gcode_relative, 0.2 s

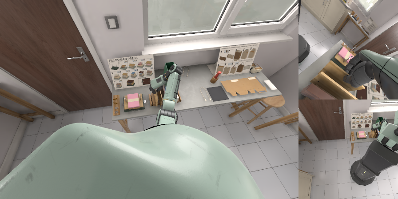R 560 293 886, 10 9 -99, -69 72 0, 1, tips 20 47 148, 31 66 150, 8 67 150, -14 50 69. Base. Head 34 60. Camera 86 38 1661, 42 28 -86, 56 -83 0

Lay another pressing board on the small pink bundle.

G91 G1 X-8.6 Y2.8 Z24.2 A1.8 B-5.0 C2.1 S0.0
M100 (ring) 0.0 0.9 -1.5
